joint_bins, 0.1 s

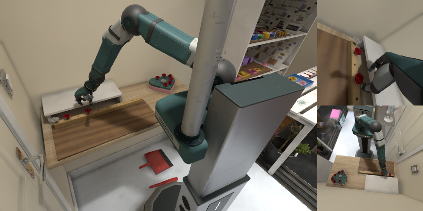R joints -42 61 86 -6 -15, 538 443 107, 13 -9 -99, 59 81 0, 26, tips 15 19 124, 15 75 125, 6 44 74. Torso joints 833. Base. Camera -331 417 734, 70 -36 -61, -41 -91 6

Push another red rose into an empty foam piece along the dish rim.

128 131 126 126 128 75 128 126 128 128 130 128 128 128 128 128 128 128 128
